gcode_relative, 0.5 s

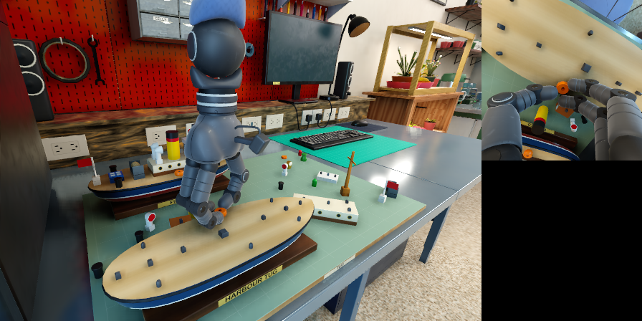R 628 -58 936, -1 1 -100, -46 89 1, 7, tips 0 -18 158, 15 19 162, -15 5 158. Camera 300 76 1174, 82 -44 -36, -47 -88 3

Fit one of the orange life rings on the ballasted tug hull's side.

G91 G1 X-2.7 Y2.0 Z9.9 A0.0 B0.0 C0.0 S28.0
M100 (thumb) 0.0 -7.5 0.2
M100 (index) 0.0 7.7 -1.1
M100 (middle) 0.0 18.2 1.1
